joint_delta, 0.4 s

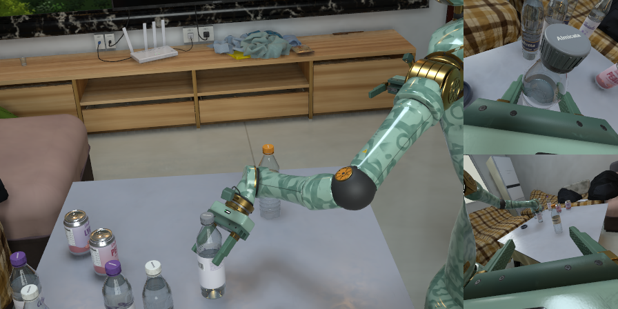R joints 19 40 -8 126 -84 65 -85, 467 -110 268, 14 99 -7, 99 -14 -7, 110. L joints 31 64 -19 91 40 -102 -44, 517 671 132, 7 82 -57, 100 -9 0, 61. Torso joints 28. Camera -310 1484 991, 59 -66 -46, -76 -65 -5

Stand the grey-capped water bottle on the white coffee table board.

R500500500500500500499500 L453532542604563420542494
